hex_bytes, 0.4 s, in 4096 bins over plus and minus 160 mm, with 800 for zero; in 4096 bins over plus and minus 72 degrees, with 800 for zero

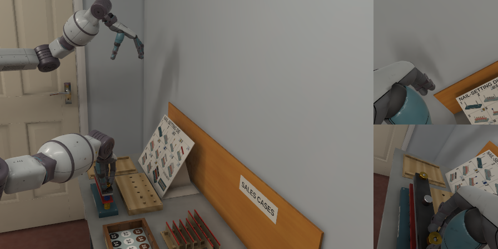R -295 744 1330, 0 100 -1, 15 1 99, 20, tips 22 38 153, 33 78 154, 9 78 154. L -279 300 1807, 0 100 0, -89 0 -45, 119, tips 22 14 152, 30 -130 154, 6 -130 154. Base. Camera 888, 2 34 94, 100 -5 0

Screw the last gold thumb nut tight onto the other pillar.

8017F28038017FEB89F64800800800800800800800800800800800800800800800000800800800800800800800800800800800800
